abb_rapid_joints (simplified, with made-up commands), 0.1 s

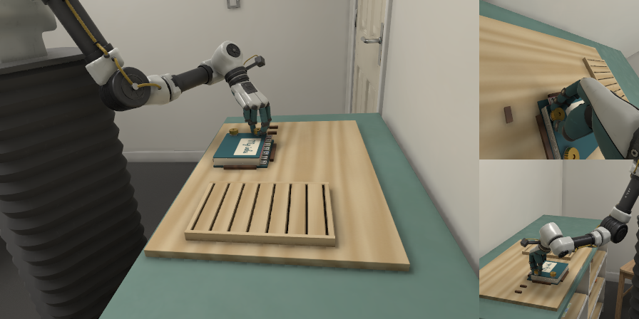R joints 10 15 83 -22 -100 99, 386 -442 61, 1 0 -100, -26 -97 0, 13, tips 7 32 123, 25 57 125, 5 63 125, -10 41 57, -22 41 51. Torso joints 449. Base. Camera -333 -1018 404, 67 61 -43, 64 -76 -9
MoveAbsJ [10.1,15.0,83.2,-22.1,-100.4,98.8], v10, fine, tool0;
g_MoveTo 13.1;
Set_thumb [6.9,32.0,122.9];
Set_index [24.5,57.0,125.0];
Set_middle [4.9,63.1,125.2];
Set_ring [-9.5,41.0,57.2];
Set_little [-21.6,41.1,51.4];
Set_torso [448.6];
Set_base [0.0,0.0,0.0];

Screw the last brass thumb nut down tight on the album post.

MoveAbsJ [9.9,15.1,83.5,-21.9,-100.7,98.7], v20, fine, tool0;
g_MoveTo 0.0;
Set_thumb [8.2,33.9,123.0];
Set_index [24.6,56.2,125.0];
Set_middle [4.6,62.2,125.1];
Set_ring [-9.2,40.6,57.6];
Set_little [-21.3,40.9,51.5];
